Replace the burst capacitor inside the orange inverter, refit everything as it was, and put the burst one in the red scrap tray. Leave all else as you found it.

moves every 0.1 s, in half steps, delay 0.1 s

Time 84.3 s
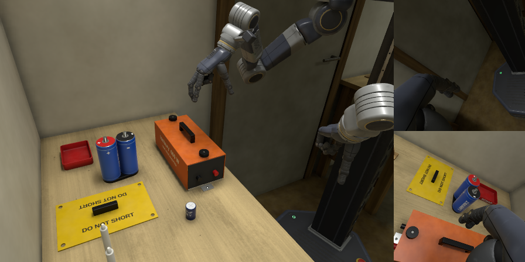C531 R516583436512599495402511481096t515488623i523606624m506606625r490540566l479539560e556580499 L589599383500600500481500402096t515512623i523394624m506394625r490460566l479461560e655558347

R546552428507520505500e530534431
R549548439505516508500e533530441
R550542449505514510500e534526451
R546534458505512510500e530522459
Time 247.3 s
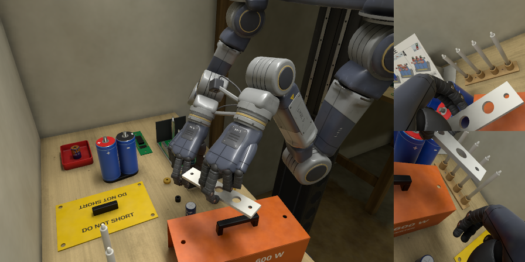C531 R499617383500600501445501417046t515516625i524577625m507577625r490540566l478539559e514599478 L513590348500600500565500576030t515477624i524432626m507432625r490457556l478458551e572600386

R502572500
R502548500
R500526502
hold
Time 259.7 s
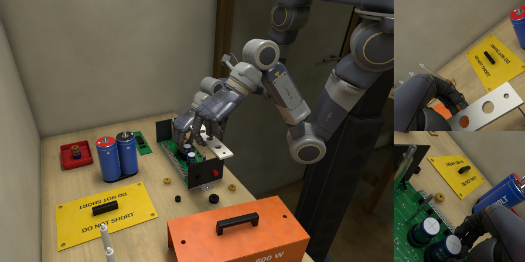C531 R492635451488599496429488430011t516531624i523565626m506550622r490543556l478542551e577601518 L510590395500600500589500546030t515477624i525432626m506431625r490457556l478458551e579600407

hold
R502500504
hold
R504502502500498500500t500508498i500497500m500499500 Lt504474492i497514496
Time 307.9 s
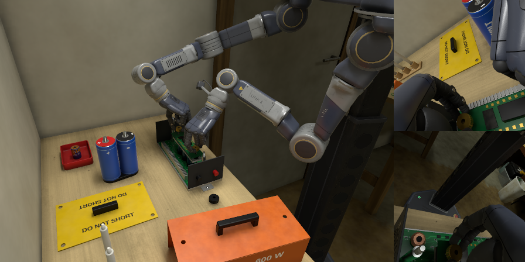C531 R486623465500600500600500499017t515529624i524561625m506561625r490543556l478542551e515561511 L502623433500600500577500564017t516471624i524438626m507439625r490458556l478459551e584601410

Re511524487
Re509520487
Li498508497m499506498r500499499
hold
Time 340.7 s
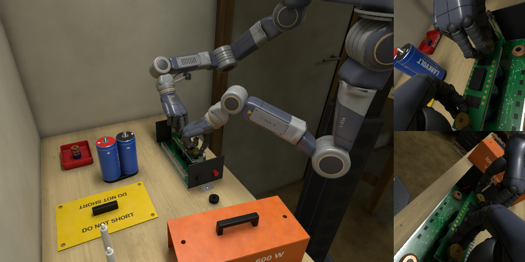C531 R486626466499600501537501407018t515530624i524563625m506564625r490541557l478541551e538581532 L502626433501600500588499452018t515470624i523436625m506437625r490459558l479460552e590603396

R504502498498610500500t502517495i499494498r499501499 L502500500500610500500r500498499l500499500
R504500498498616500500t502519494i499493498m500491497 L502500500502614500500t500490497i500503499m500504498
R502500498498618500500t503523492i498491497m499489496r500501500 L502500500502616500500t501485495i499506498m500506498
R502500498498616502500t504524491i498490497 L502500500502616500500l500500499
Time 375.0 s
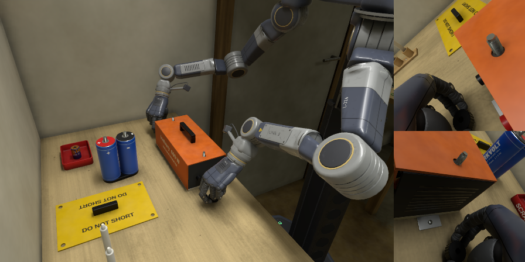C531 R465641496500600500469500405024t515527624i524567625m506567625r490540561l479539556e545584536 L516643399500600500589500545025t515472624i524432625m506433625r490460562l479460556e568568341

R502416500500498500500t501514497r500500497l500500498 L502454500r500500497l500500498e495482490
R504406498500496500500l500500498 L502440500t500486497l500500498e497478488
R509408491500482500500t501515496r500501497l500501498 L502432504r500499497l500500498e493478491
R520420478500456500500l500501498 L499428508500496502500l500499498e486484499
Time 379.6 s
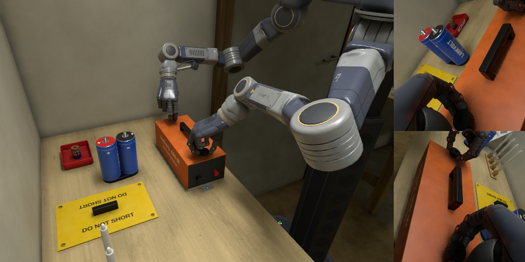C531 R480618478500600500507500400024t515527624i524566625m506567625r490543556l478542551e541580537 L509618421500600500599500489024t516472624i524432625m506433625r490458556l478458551e554553342

Le520534500
Le541566504
Lt499486496i499509498m500507498r500499500e549576510
Le550574518
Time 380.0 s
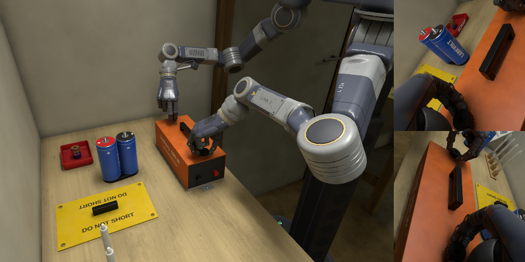C531 R480618478500600500507500400024t515527624i524566625m506567625r490543556l478542551e541580537 L509618421500600500599500489024t516472624i524432625m506433625r490458556l478458551e558560342

Le550572524
Le551570529
Le549568536
Le548564542
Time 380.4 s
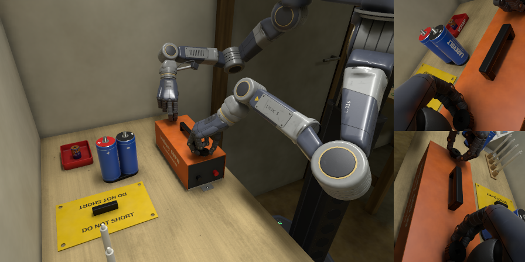C531 R480618478500600500507500400024t515527624i524566625m506567625r490543556l478542551e541580537 L509618421500600500599500489024t515472624i524432625m506433625r490457556l478458551e572580349

Le549560548
Le547556554
Le545552558
Le544546562
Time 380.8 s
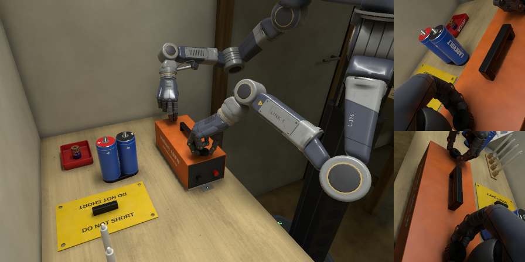C531 R480618478500600500507500400024t515527624i524566625m506567625r490543556l478542551e541580537 L509618421500600500599500489024t515472624i524432625m506433625r490457556l478458551e580589357

Le542540566
Le533530555
hold
hold
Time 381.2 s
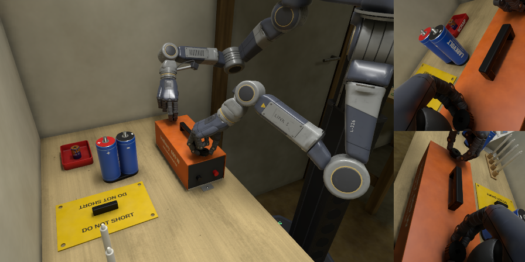C531 R480618478500600500507500400024t515527624i524566625m506567625r490543556l478542551e541580537 L509618421500600500599500489024t515472624i524432625m506433625r490457556l478458551e590598371

hold
R502500500500546500500 L502502498500544500500
R502502500500590500500 L502502498500590500500
R502500500500606500500 L504502498500606500500
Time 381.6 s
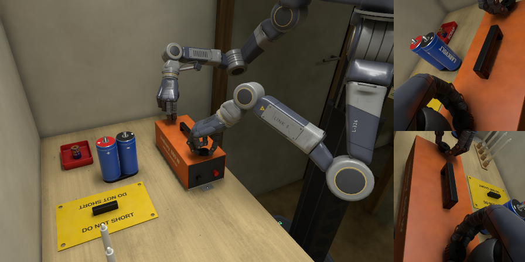C531 R480618478500600500475500403024t515528624i524566625m506567625r490543556l478542551e549586537 L509618421500600499591500458024t515472624i524433625m506433625r490457556l478458551e588594362

R502500500502608500500t503514496i499492498 L504502498500606498500
R502500500502610500500 L502502498500610498500
R502500500500614502500e551542441 L502502498500614498500
R502500500500616502500 L502502498502614500500
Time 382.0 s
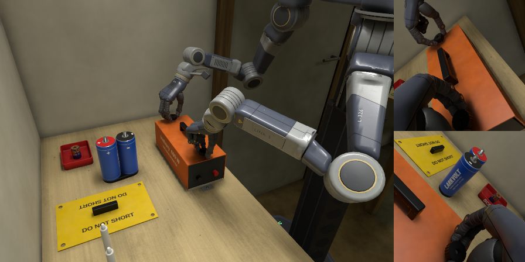C531 R480618478501600500411501454024t515527624i524566625m506566625r490543556l478542551e564597527 L509618420500600499530499405024t514472624i524433625m506433625r490457556l478458551e573579348

R502500500500614500500 L502502498502614500500
R502500500502614500500 L502502498500614498500
R502500500502616500500e433486468 L502502500500616498500
R502498500502590502500 L502500500500592500500t503486497
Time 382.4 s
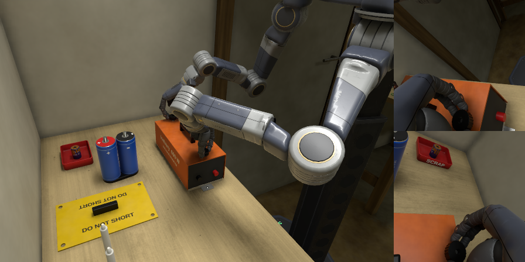C531 R480618478501600499407501538024t516527624i524566625m506566625r490543556l478542551e558598517 L508618420500600500447500415024t514472624i524433625m506433625r490457556l478458551e551568354

R502498500502544502500 L502500500500544500500
L504500500500512500500
hold
hold
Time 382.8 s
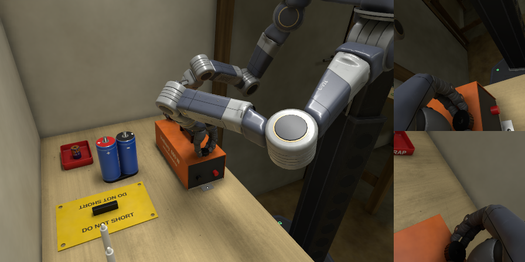C531 R480618478500600500416500555024t516527624i524566625m506566625r490543556l478542551e554597515 L508618421500600501431500427024t515473625i524434625m506434625r490457556l478458551e547566357

R502498500500496500500t501508498i499496499m500497499 L504500500498496500500t500492498i499503499m500503499
R502496500500486500500t500501500i500500501m500499500 L504498500498484500500t501500500i500499500m500500501
R502498500500446500500t500499500i500502500m500502500 L504498500500446500500t500501500i500498500m500498500
R502498500500406500500t500497500i500503500m500503500e557512533 L504500500500408500500t501502500i500497500m500497500e576538455
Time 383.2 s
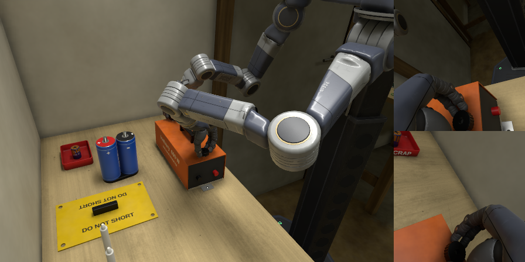C531 R479618478500600500411500546026t516525624i524567626m506567625r490543556l478542551e555597516 L508618421500600500439500420027t514474625i524433625m506433626r490457556l478458551e548566356

R504498500500390500500t499497500i500504500m500504500 L504500500500390500500t501503500i500497500m500496499
R504498502500388500500i500503500 L502498500500388500500t501503500i500497500
R502498502498390500500i500502500m500502500r500499502l500499501e495480555 L500498500500390500500t500503500i500499500m500498500
R500500502498390500500r500500503l500500502 L500498502500392500500i500499500m500500501r500502503l501502502
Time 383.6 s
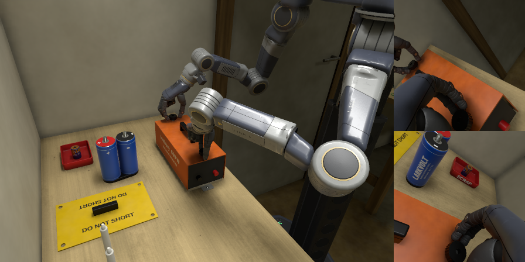C531 R480618478501600501410501457033t515522624i524571626m506571625r490543556l478542551e564597526 L509618420500600499527499404034t515478625i524429625m506428625r490457556l478458551e572579348

R500500502498390500500i500501500m500501500r500500504l501498505 L500500504500392500500l500502503
R500500502498390500500r500499503l500499503 L502500502500390500500r500501502l501503504
R502500502500390500500r500499503l501498505 L502498500500390500500r500501506l500501505
R502498500500390500500r500497504 L500498500498390500500
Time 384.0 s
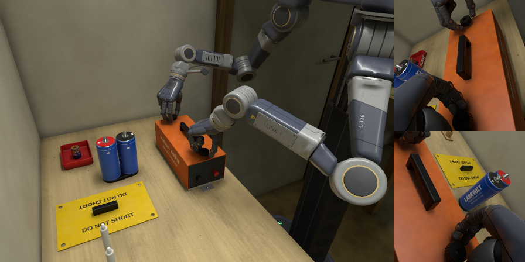C531 R480618478500600501471501404035t515522624i524572626m506572625r490542561l478540555e550586538 L508618421500600501589500455035t515478625i524428625m506429626r490459560l479461555e586592358

R502496498498394498500r500498504l501499504 L502500498498392500500l500500503
R500496500498398498500r500499503l500500502 L504502498498398500500r500500502
R500498500500402500500r500500502 L504504498498402498500r500500502l501500502e451510557
R502498498500404502500 L504504498498404498500
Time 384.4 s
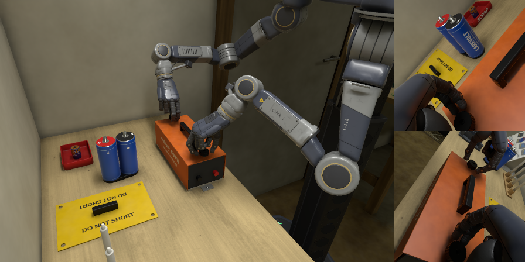C531 R480618478501600500539500408035t515522624i524572626m506572625r490540565l479539559e535576536 L508617421500600501598500522035t515478625i524428625m506429626r490460565l478461558e586599374

R502498498500408500500e431444448 L504502498498406498500
R502498498500438500500 L504500500498436500500
R502498500500476500500 L502498500498476500500
L504498500
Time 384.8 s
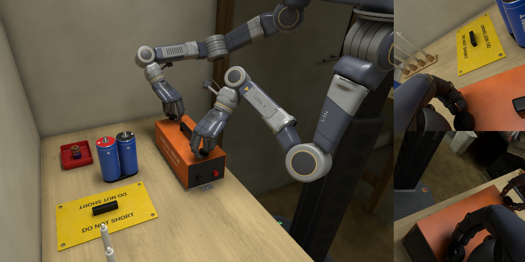C531 R479618478501600500582499442035t515522624i524572626m506572625r490540566l478539559e521565527 L508618421500600500571500570035t515478625i524428625m506429626r490460566l479461560e572597382

hold
L504500500500500500500
hold
hold
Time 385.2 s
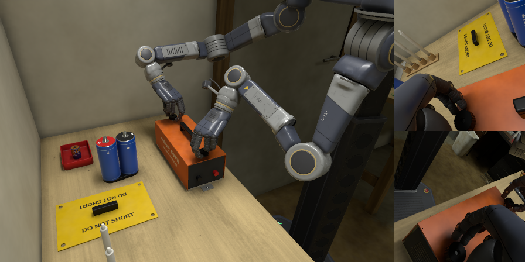C531 R480618478501600500582500442035t515522624i524572626m506572625r490540566l478539559e521565527 L509618421500600500571500570035t515478625i524428625m506429626r490460566l479461560e572597382

R502500498
R502500498
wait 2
Rt500503500i500496500m500498500 Lt500496499i500502500m501503499
Rt500505500i500494500m500495500 Lt500493499i500505500m501506499
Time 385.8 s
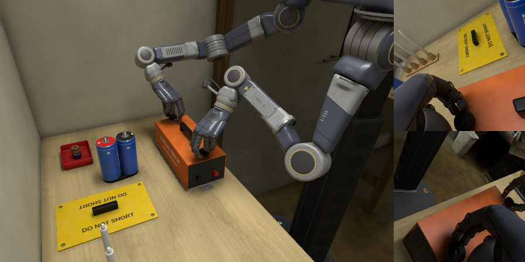C531 R479618478501600500581500442035t515522624i524572626m506572625r490540566l478539559e521565526 L509618421500600500571500570035t515478625i524428625m506429626r490460566l479461560e572597382

Rt500505500i500494500 Lt500494500m500505500
Rt500504500i500498500m500495500 Lt500499500i500505500m500504500
Rt501517495i498491497m500493497r500500499 Lt501484495i499507498m500507497r500500499l500500499
Rt504536485i497481493m499485493r500500497l501500497 L502500500t504463484i497517494m499516492r500500497l500500497
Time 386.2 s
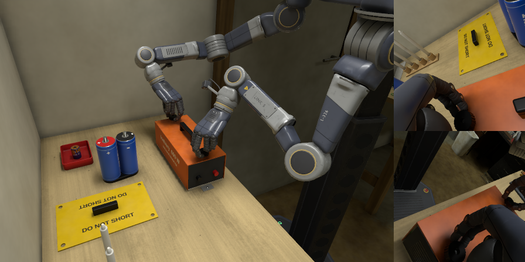C531 R479618478501600500581500442026t515526625i524567626m506567626r490540566l478539559e521565526 L508618421500600500571500570027t515475625i524433626m506433625r490460566l479461559e572597382

R502498500500502500500t504536484i497481493m499485492 L502500500500502500500t506454476i497522491m499521489
R504498500500532502500t503527490i498485495m500489495r500500497 L502500498500534500500t505458478i497521492m499520490r500500497l501500497
R504498498500572502500t502522492i498487496m501491496r500500497l501500498 L500500498500572500500t505458479i497521492m499521490r500500497l501499498e559510464
R504498498500592500500t502521493l501500498 L502500498500592500500t505462483i497518494m499519492r500500497l501499498
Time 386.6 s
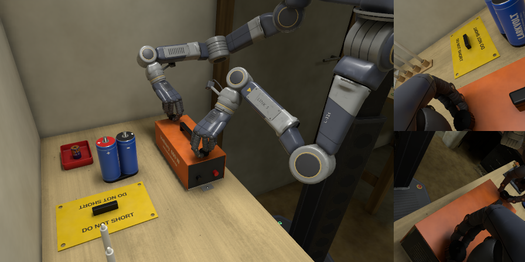C531 R479618478500600500570500429023t515528624i524566625m506566624r490540562l479539556e523567528 L509618421500600500583500556023t515472624i524434625m506434624r490460562l479461556e574598381

R504498500498596500500t502519494i498489497m500493497r500500497l500500498e576552545 L502500498500598500500t504468487i497515495m500515494r500500497l500500498e571504461
R504498500500598500500t503519494l500500498 L500500500502600500500t502475491i497512497m501512496r500500497l500500498
R502498498500602500500t503515496i498492498m500494498r500501497l500500498 L500500500502602500500t502480494i498509498m500509497l500500498e515472424
R502498498500604500500t504518494i498490497m500492497l500501498 L502500500500604502500t501485496i499507498m500507498r500499498l500499498
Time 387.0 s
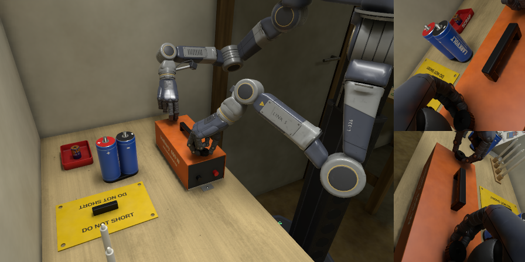C531 R480618478500600500493500400024t514527624i524566625m506567624r491540559l479539553e544581539 L508618421501600500597499476024t515472624i523434625m506434625r491460558l479460553e588596367

R502498498500604500500t504522493i498488497m500491497 L502502500500606500500t501487497i499506499m500506498
R502498498500606500500t504525491i498486496m499489496r499501499l500501499 L504502500502606498500t501488497m500505498r499499498l500499499
R502498498500608502500t505529489i497484495m499488495l500501499 L504502500502608498500t501485496i499507498m500507497r499499499
R502498498500610502500t504529489r500501499 L504502500502610500500t501480494i499510497m500510496r499499499l500499499
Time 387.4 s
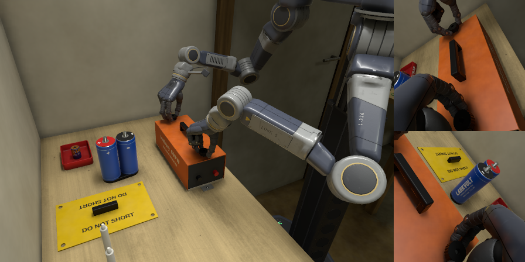C531 R480618478501600500430500428023t515527624i524566625m506566624r490541557l478541552e558591535 L508618421500600499559499419025t515473624i523433626m506434625r490459557l479459552e581586352

R502498498500610500500t504528490i497485495m500490496r500502499l500501499e523532442 L504502500502610500500t502475491i499513496m500512495r500498499
R502498498500610500500t503527490i498486495 L504502500500612500500t503471489i498515495m500514494
R502498500502612500500t503524492i498487496m500492497 L504500502500614498500t503471489m500515494
R502498500502614500500t503522493i498489497m500493498e431486466 L504500502500616498500
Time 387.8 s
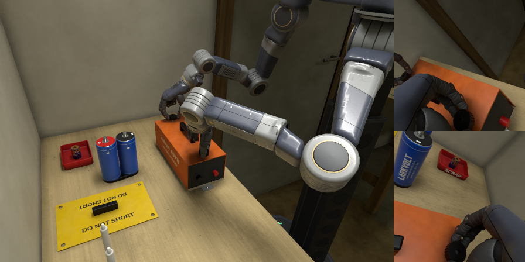C531 R480618478500600499401500514023t515528624i524566625m505566624r490543556l478542551e563599520 L508618421500600500469500405023t515472624i524434625m506434625r490457556l478458551e557571351

R500498500502594500500t503520494i498489497 L504500502500596500500t503472489m500514494
R500496500502550500500t503519494m501494498 L504500502500550500500t503474490i498513496m500513495
R502496500t503519494i499490497 Lt502476492i498512497m500512496
Rt503518495i499491498m500495498 L506500499t502477493m500511496
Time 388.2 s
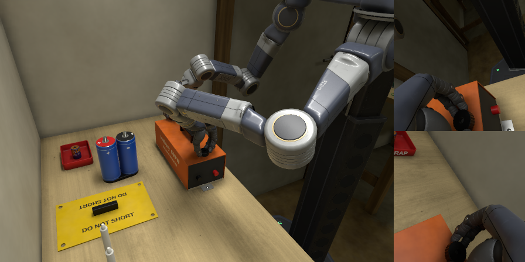C531 R480618478500600499417500555024t515527624i524566625m506566625r490543556l478542551e554596516 L508618421500600500431500427023t515472624i524434625m506434625r490457556l478458551e547566357

Ri499491497 Lt502478493i498511497
R502498500502498500500t502510498i499495499m500497499 L504500500500498500500t501487497i499506499m500506498
R502498500502494500500t500501500i500499500m501500500 L504500500500494500500t501498500i500501500m500501500
R502498500502472500500t500499500i500501500m501501500 L504500500498472500500t501501500i500498500m500499500
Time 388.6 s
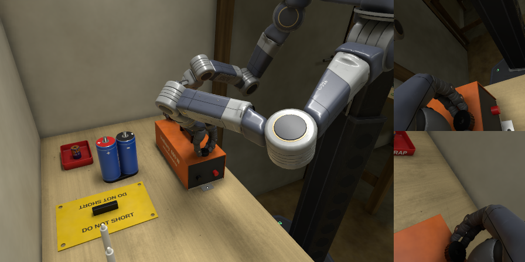C531 R480618478500600500415500553026t515526624i524567626m506566625r490543556l478542551e554596516 L508618421500600500433500426025t514474624i524434625m506434625r490457556l478458551e547566357

R502500500500428500500t500498500i500503500m500503500 L504502500498428500500t501502500i500497500m500497500e557528463
R504500500500396498500t500497500i500504500m500504500 L504502498500396500500t501503500i500496500m500496500
R504498500500386500500i500504500m500504500e542500542 L504498500500386502500i500496500m500496500
R502498500500386502500t499497500m500502500r500500501l500500501 L502498500500386502500i500499500
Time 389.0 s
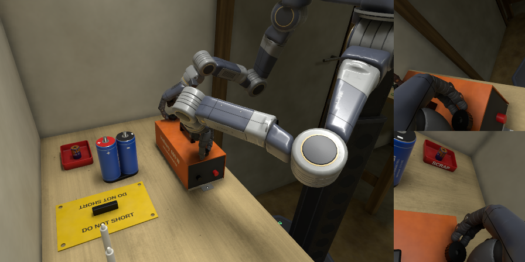C531 R480618478501600500401501488033t515523625i524570626m506571625r490543556l478542551e564598523 L509618420500600499495499400033t515477624i524429625m506429625r490457556l478458551e564574349

R500500502500388500500t500499500r500500503l500498504 L500498502502388500500t500502500r500501501l500500501
R500502502500388500500r500499503l500499503 L500498502502390500500i500501500r500502504l500502503
R502500504498388500500r500498506l501498505 L500498502500390500500i500499500l500502504
R502498502498390498500r500499504l501500503 L502498502498390500500l501502505
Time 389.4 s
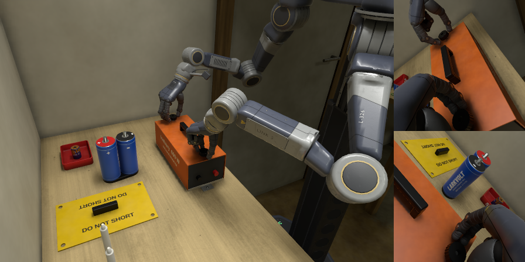C531 R480618478499600501443501418035t515522625i524571626m506571625r490541560l478540555e557590536 L508618421500600500571500430035t515478624i524429625m506428625r490459559l478460554e583586352

R502498500498390498500r500500504l500500503 L502500500498390500500r500501505l500500503
R502498500498390498500m500501500r500500502l500500502 L500500498500390500500l500500503e515554593
R502498500500396500500r500500502 L502502498500396500500r500500504
R500496498500402500500r500500502 L504502498498402498500r500500502e464518568
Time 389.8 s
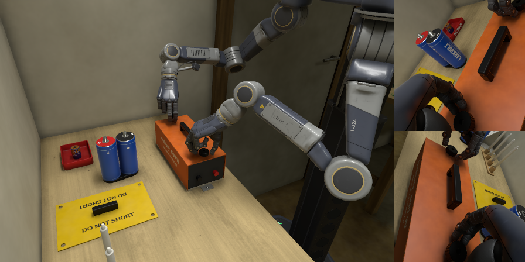C531 R480618478500600500512500401035t515522625i524571626m506572625r490541564l478540558e542580539 L508618421500600501600501494035t515478624i524428625m506428625r490460564l478460557e588596367

R502498498500404500500l501500501 L506504497498404496500r500500502l501500501
R502498498500404500500r500499501 L504504498498404498500
R502498498500420500500r500499501 L502500500498418500500
R502498500500456500500e469472473 L502498502498456500500l500501501
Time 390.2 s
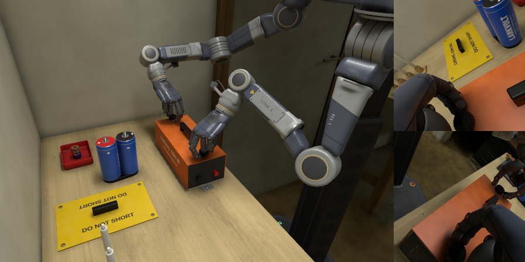C531 R479618478500600500575500433035t515522625i524571626m506572625r490541566l479540559e525568530 L508618421500600501579500561036t515478624i524428625m506428625r490460566l479460558e577598379

hold
hold
R504498500
hold
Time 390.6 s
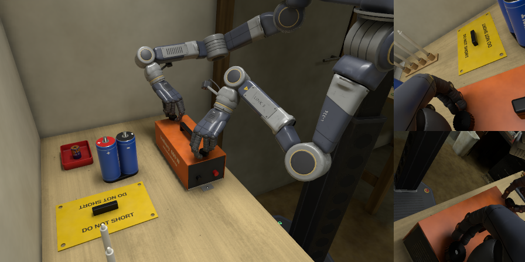C531 R480618478500600500582500443035t515522625i524571626m506572625r490540566l479540559e521564527 L508618421500600500571500570036t515478624i524428625m506428625r490460566l478461559e572597382

L502500498
L502502498
hold
hold
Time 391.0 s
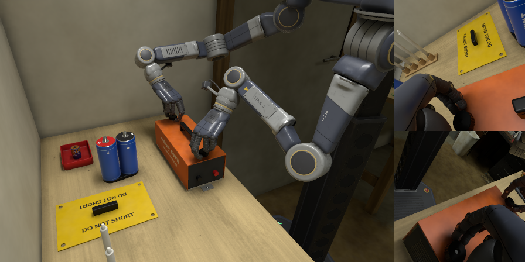C531 R479618478500600500582500442035t515522625i524571626m506572625r490540566l479540559e521564527 L508618421500600500571500570036t515478624i524428625m506428625r490460566l478461559e572597382

L502500500
L502500500500498500500
Rt500503500i500497500m500498500 Lt500497500i500503500m500502500
Rt500506500i500494500m500496500 L502498498500500500500t500495500i500505500m500505500
Rm500496500 Lt500495500i500505500
